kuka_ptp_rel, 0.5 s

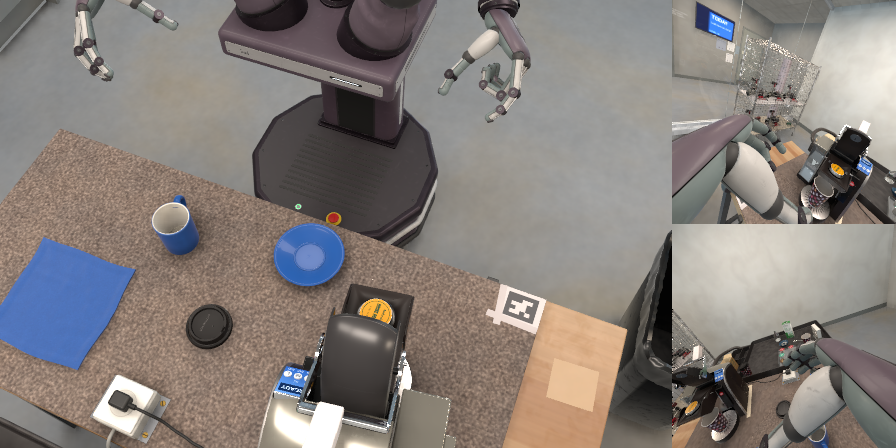R joints -37 -12 -13 126 -37 14 85, 546 -81 1234, 28 77 -57, 94 -35 -2, 114, tips 15 -24 137, 21 109 141, 4 109 141, -13 110 136, -28 111 118. L joints 42 -35 7 130 51 12 -4, 416 439 1178, 79 -26 -55, -38 -92 -11, 52, tips 15 7 140, 15 -86 141, 7 -35 80, -9 -32 71, -22 -31 63. Torso joints 495. Camera 1119 560 1993, -44 -24 -86, -40 92 -5

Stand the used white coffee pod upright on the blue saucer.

R: PTP_REL {A1 -0.03, A2 0.01, A3 -0.11, A4 0.00, A5 0.08, A6 -0.05, A7 -0.13}
L: PTP_REL {A1 1.10, A2 19.02, A3 19.59, A4 -6.62, A5 9.45, A6 -31.33, A7 -13.24}
L: GRIP(45.3)
L: SET_thumb({thumb_x 0.2, thumb_y -6.6, thumb_z 0.4})
L: SET_index({index_x 0.2, index_y 0.1, index_z -0.5})
L: SET_middle({middle_x 0.0, middle_y 0.0, middle_z 0.5})
L: SET_ring({ring_x 0.4, ring_y 0.3, ring_z 0.1})
L: SET_little({little_x 0.0, little_y -1.0, little_z 0.1})
